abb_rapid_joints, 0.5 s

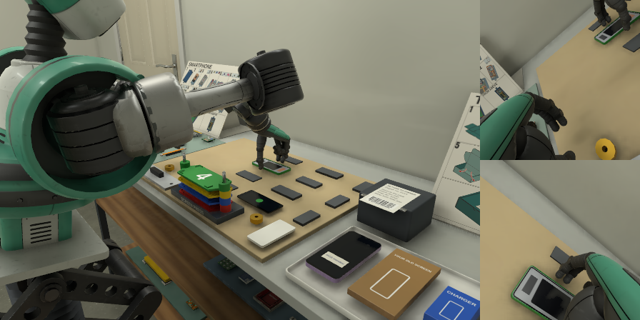R joints 109 13 -114 79 64 -57 79, 627 16 35, -1 0 -100, 100 1 -1, 67, tips 15 6 124, 24 87 125, 6 87 125, -10 40 66, -21 39 60. L joints 75 92 -73 142 52 -61 59, 420 263 75, 1 -1 -100, -100 2 -1, 36, tips 15 -21 124, 24 -72 125, 7 -72 125, -10 -40 66, -21 -39 60. Torso joints 192. Base. Camera -77 -699 437, 59 72 -37, 77 -64 -3
T_ROB_R: MoveAbsJ [109.3,13.2,-114.0,79.3,64.3,-57.3,79.4], vmax, fine, tool0;
T_ROB_R: g_MoveTo 66.7;
T_ROB_R: Set_thumb [15.0,5.5,124.5];
T_ROB_R: Set_index [24.1,87.1,125.3];
T_ROB_R: Set_middle [6.1,87.3,125.2];
T_ROB_R: Set_ring [-9.7,40.2,66.2];
T_ROB_R: Set_little [-20.9,38.7,59.9];
T_ROB_L: MoveAbsJ [75.5,92.1,-73.1,142.2,52.0,-61.3,59.5], vmax, fine, tool0;
T_ROB_L: g_MoveTo 35.8;
T_ROB_L: Set_thumb [15.4,-21.2,123.9];
T_ROB_L: Set_index [23.9,-72.2,125.0];
T_ROB_L: Set_middle [6.5,-71.9,125.2];
T_ROB_L: Set_ring [-9.9,-40.1,66.0];
T_ROB_L: Set_little [-21.3,-39.0,59.7];
Set_torso [192.0];
Set_base [0.0,0.0,0.0];

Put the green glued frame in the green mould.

T_ROB_R: MoveAbsJ [108.5,12.8,-114.3,78.9,63.3,-57.1,80.1], vmax, fine, tool0;
T_ROB_R: g_MoveTo 50.1;
T_ROB_R: Set_thumb [15.0,13.2,124.5];
T_ROB_R: Set_index [24.0,77.2,125.3];
T_ROB_R: Set_middle [6.1,77.5,125.3];
T_ROB_R: Set_ring [-9.8,40.2,66.2];
T_ROB_R: Set_little [-21.1,39.2,59.6];
T_ROB_L: g_MoveTo 36.5;
T_ROB_L: Set_thumb [15.5,-20.9,123.9];
T_ROB_L: Set_index [24.0,-72.2,125.0];
T_ROB_L: Set_middle [6.5,-71.6,125.1];
T_ROB_L: Set_ring [-10.0,-40.4,65.5];
T_ROB_L: Set_little [-20.4,-38.2,59.2];
Set_base [0.1,0.0,0.0];
